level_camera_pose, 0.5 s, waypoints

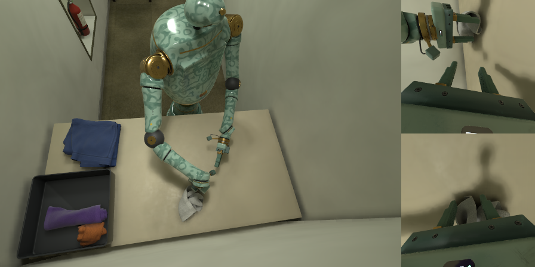R 95 1149 201, -1 100 0, 75 1 -66, 53. L 200 1084 311, -23 37 -90, 26 91 31, 50. Base. Camera 1186, 9 90 42, 100 -10 0
R524787300499600500575501434053 L550771328477537410526591531050 B500500500

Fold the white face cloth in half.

R523793300499600500576501435053
